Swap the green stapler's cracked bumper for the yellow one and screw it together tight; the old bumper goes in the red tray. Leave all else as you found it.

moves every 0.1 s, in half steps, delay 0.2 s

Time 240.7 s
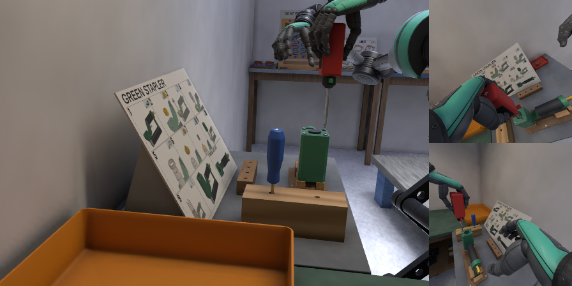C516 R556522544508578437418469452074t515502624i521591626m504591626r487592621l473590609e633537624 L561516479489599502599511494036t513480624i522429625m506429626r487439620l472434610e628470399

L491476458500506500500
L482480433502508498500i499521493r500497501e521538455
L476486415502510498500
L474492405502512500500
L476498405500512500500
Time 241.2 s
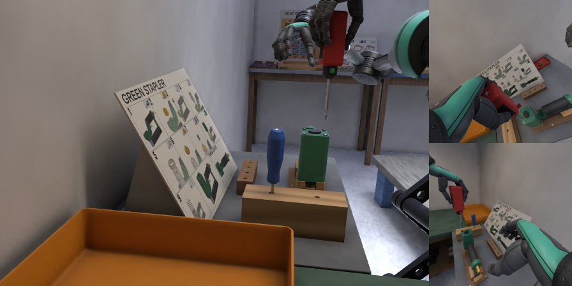C516 R556522544508577437418469452074t515502624i521591626m504591626r487592621l473590609e633537624 L559509471489599503599511491036t517480624i522429625m506430626r487441620l472434610e632473393

L478512415500510498500
L479528425500508498500m499518493r500499500
L482550439500508500500
L487568451e518550475
L491574460500504500500
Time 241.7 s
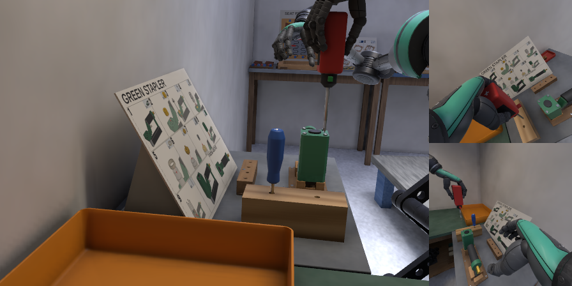C516 R556522544508577437418469452074t515502624i521591626m504591626r487592621l473590609e633537624 L552512447491599505598510480036t517480624i523429625m505430626r487439621l472434610e641486382

L494568468
L495550480
L497536490
L500530498
L502526500
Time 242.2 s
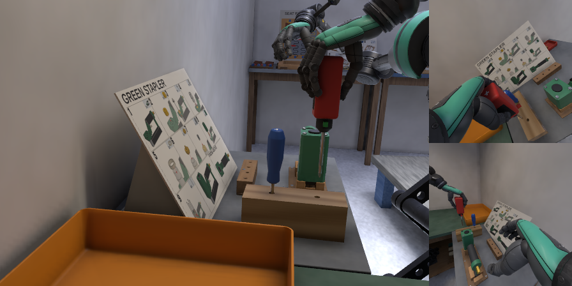C516 R556522543508578437418469452074t515502624i521591626m504591626r487592621l473590609e633537624 L550530437491599506597510477036t517480624i522429625m505431626r487439620l472434610e645496377

L502514500
hold
L500496500500502500500
hold
hold
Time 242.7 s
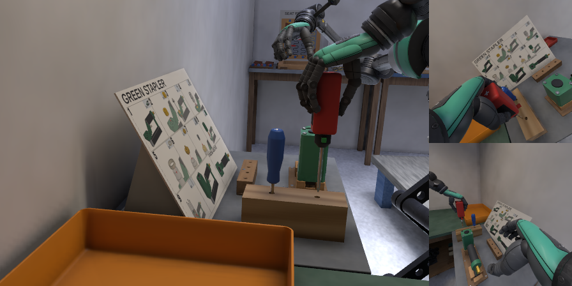C516 R556522543508578437418469452074t515502624i521591626m504591626r487592621l473590609e633537624 L550536436491599505597510477036t517480624i522429625m505431626r487439620l472434610e645498377

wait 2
L502500506
L503504510
L503506510
L503508508
L502510504
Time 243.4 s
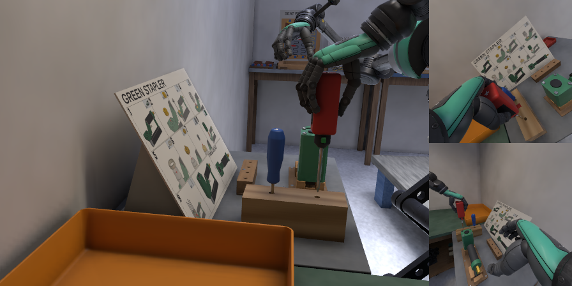C516 R556522543508578437418469452074t515502624i521591626m504591626r487592621l473590609e633537624 L550537437491599506597510476036t517480624i522429625m505431626r487439620l472434610e645498377

L502512502
L502514500
L500512500
L500506500
hold
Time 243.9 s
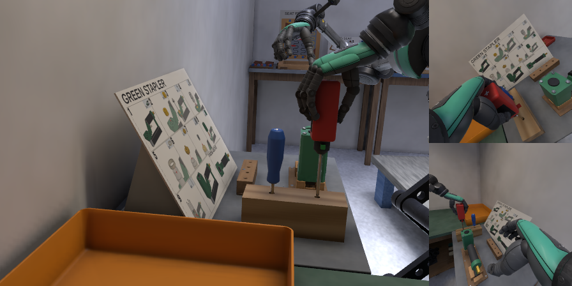C516 R556522544508578437418469452074t515502624i521591626m504591626r487592621l473590609e633537624 L550541438491599506597510476036t517480624i522429625m505431626r487440620l472434610e645498377

hold
hold
L500514496502500500500
L500532494504500500500
L499542492504500498500
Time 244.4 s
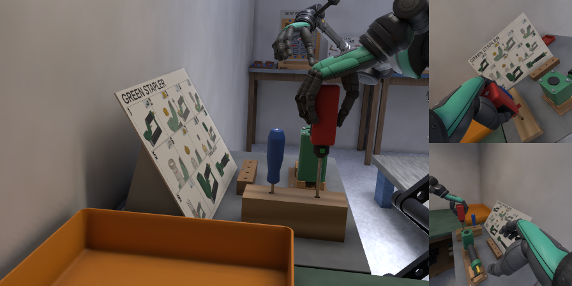C516 R556522544508578437418469452074t515502624i521591626m504591626r487592621l473590609e633537624 L550542438491599506597510476036t517480624i522429625m505431626r487440620l472434610e645498377

L498542494504500498500
L498540494504500500500
L500534494504500500500
L502518496t503458483m500518493r500500501
hold
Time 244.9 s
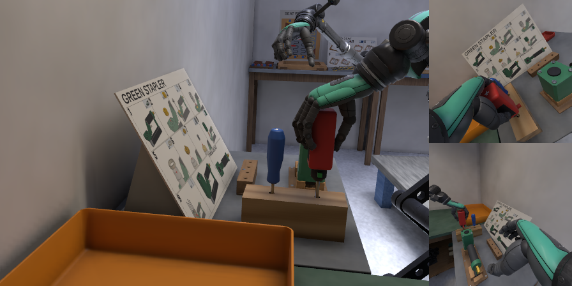C516 R556522544508578437418469452074t515502624i521591626m504591626r487592621l473590609e633537624 L549554436493599510597510477036t517480624i522429625m505431626r487440620l472434610e645502376

Lr500499501
Lr500496501
L500500502t502467490i499516495m500514495r500497501
Lt501488498i500506499m500505499r500499500
Lt500501500i500499500m500499500r500501500l500499500
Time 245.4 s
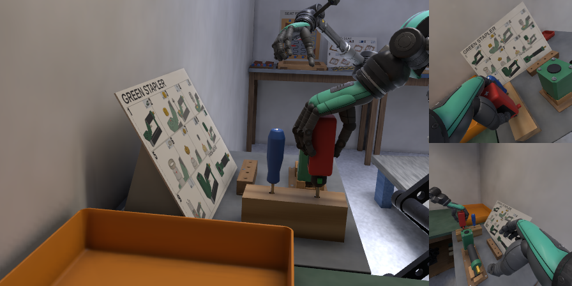C516 R556522544508578437418469452074t515502624i521591626m504591626r487592621l473590609e633537624 L549555436493599510597510477036t516480624i522429625m504430626r487439621l472434610e645502376

Lt500501500i500499500m500499500r500499500l500498500
Lt500501500i500498500m500498500r500498500l500497500
Lt500501500i500498500m500498500r500496500l500497500
Lt500505499i500494500m500495499r500493500l500493500
Lt500508499i499488500m500491499r500478500l501487500
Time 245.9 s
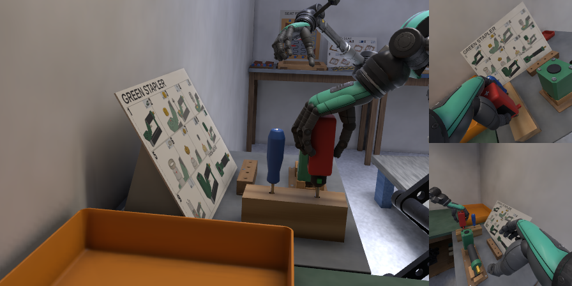C516 R556522544508578437418469452074t515502624i521591626m504591626r487592621l473590609e633537624 L549555436493599510597510477042t516483625i523426625m504428626r487439621l472432610e645502376

Lt499509499i498482499m500488499r500476501l500483500
Lt499506500i499488500r501483500
Lt499502501i499497500r500493500
Li500505501m500499500r500499500
L500494500i500506500
